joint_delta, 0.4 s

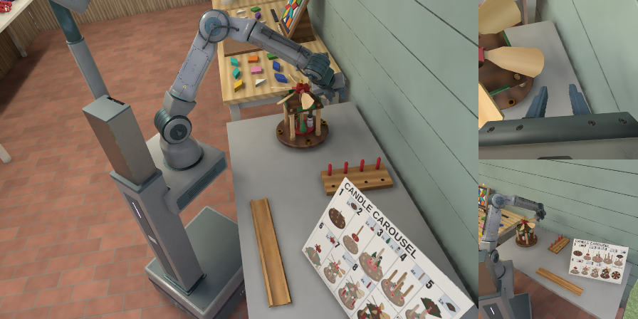R joints 22 33 -40 95 63 51 -122, 514 -420 249, 55 -6 -83, 40 -86 32, 35. Torso joints 485. Base. Camera -538 -926 1027, 51 53 -67, 62 -78 -14

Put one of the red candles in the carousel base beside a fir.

R602551509518545532507499 B500500500
